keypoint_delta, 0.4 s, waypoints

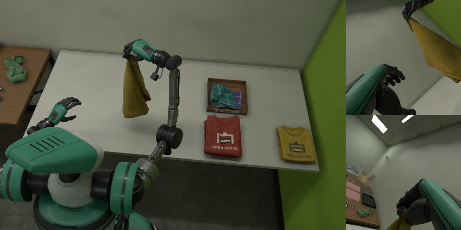R -178 917 942, -69 64 33, -57 -77 28, 0, tips 14 38 124, 21 49 125, 3 49 127, -13 47 121, -27 49 109. L -455 1237 881, 53 56 64, -37 83 -43, 70, tips 15 -4 124, 21 -89 126, 4 -89 125, -13 -89 122, -27 -91 108. Base. Camera 2262, 2 82 57, 100 -2 0

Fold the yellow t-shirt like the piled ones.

R496499489523501532526501537t507539478i497477488m501486492r500501500l500500500 L499500500499504498502497501t500500500i500500500m500500500r500500500l500500500 B500500500
